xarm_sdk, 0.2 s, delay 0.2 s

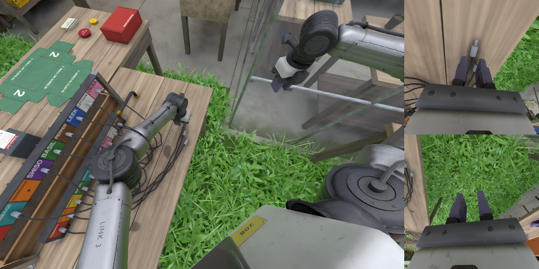R 330 -450 333, 0 0 -100, -34 -94 0, 25. L 541 -138 57, 0 0 -100, -76 -65 0, 21. Base. Head -35 69. Camera 206 -32 739, 30 -21 -93, -57 -82 0
right.set_servo_cartesian([330.3, -449.9, 333.4, -180.0, -0.1, -20.1])
right.set_gripper_position(230)
left.set_servo_cartesian([540.7, -138.0, 57.4, -179.9, -0.1, -49.6])
left.set_gripper_position(190)
base.move(0.0, 0.0, 0.0)
head.move(-35.0, 68.8)

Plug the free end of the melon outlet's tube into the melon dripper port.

right.set_servo_cartesian([330.6, -449.7, 333.3, -180.0, -0.1, -20.1])
left.set_servo_cartesian([539.4, -138.0, 35.4, -179.9, -0.1, -50.1])
base.move(0.1, 0.1, 0.0)
